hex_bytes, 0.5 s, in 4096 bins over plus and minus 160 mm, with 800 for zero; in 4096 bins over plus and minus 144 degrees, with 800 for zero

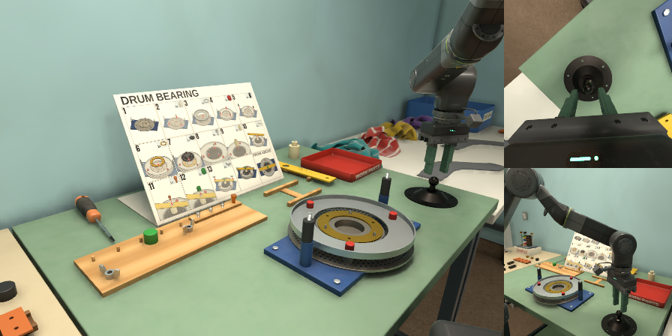R 486 306 868, 0 100 0, -97 0 -25, 38. Base. Camera 1239, 1 34 94, 100 -2 0

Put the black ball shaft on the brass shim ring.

8038029C0800800800A74800800800
